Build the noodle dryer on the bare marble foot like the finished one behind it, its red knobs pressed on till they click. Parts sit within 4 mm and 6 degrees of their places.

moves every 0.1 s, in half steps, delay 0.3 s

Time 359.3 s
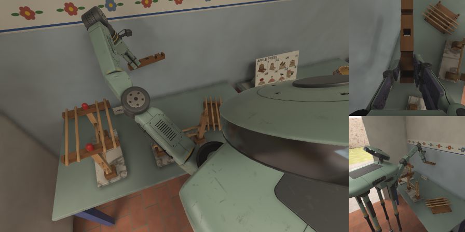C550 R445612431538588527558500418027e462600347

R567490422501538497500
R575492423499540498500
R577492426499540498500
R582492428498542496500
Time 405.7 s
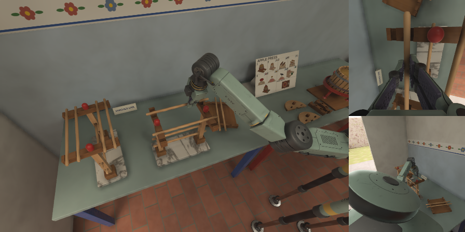C550 R516634382490595529531531410010e591614320

R502504499
R503508501
R503510501
R501510502
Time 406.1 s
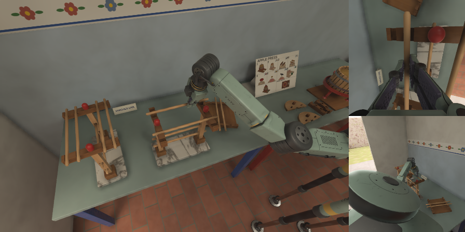C550 R516634381490595529531531410010e591614319

R500512500
R500512500
R500512500
R500510500
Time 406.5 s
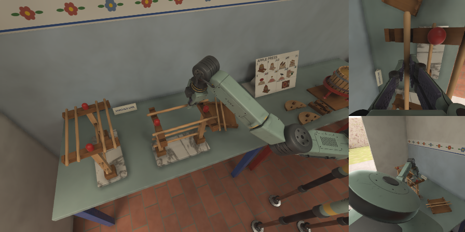C550 R517636382490595529531531410010e591615318

R500510500
R502510499
R500510500
R500510500
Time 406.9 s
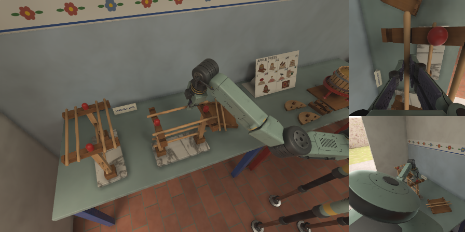C550 R517639382490595529531531410010e591617317

hold
hold
hold
R500502500500500500516
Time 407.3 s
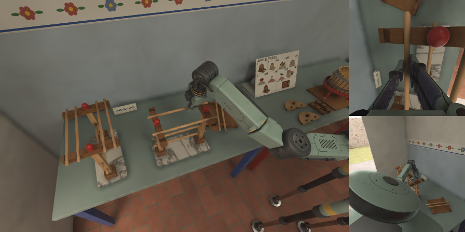C550 R517641382490595529531531410010e591618316

hold
hold
hold
hold
